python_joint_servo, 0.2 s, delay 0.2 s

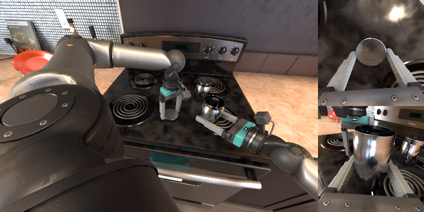R joints 61 18 -85 88 -40 23 -80, 378 223 1001, -4 98 -17, 100 4 0, 65. L joints 91 84 -100 116 86 -81 118, 319 350 939, 1 -1 -100, -100 6 -1, 69. Torso joints 269. Camera 58 68 1325, 43 60 -67, 82 -58 0
right.servo_j([1.072, 0.317, -1.482, 1.534, -0.700, 0.404, -1.392])
right.gripper.move(0.065)
left.servo_j([1.585, 1.474, -1.742, 2.023, 1.504, -1.421, 2.065])
left.gripper.move(0.069)
torso.move(0.269)

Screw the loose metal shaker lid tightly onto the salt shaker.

right.servo_j([1.072, 0.318, -1.482, 1.535, -0.700, 0.404, -1.392])
right.gripper.move(0.054)
left.servo_j([1.601, 1.474, -1.723, 2.026, 1.525, -1.447, 2.070])
left.gripper.move(0.054)
